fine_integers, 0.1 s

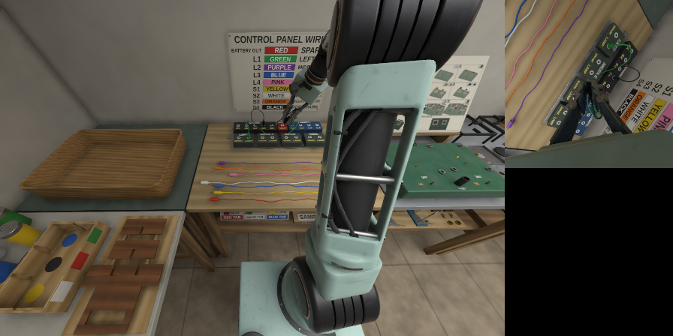R 596 -14 179, 26 26 -93, 57 74 36, 13. Base. Camera -3 134 565, 65 0 -76, -1 -100 0
59618,-1390,17869,9537,27778,4959,1288,0,0,0

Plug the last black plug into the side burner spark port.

60493,-5411,18198,7562,27576,3879,0,-2,0,-1
